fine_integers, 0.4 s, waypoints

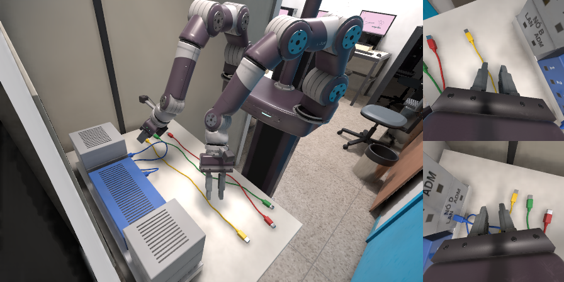R 513 -215 878, 27 -51 -82, -89 -46 0, 26. L 474 155 878, 33 44 -84, 81 -58 1, 26. Base. Camera 773 397 1377, -57 -54 -61, -74 66 11
51323,-21483,87826,23366,-14217,7371,2625,47396,15513,87817,-24783,-12782,-7492,2641,0,0,0

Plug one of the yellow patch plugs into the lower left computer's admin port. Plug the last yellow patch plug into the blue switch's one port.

49116,-22682,87302,19797,-17867,6310,2625,46936,20848,87474,-20652,-17435,-6108,2641,13,2,-1
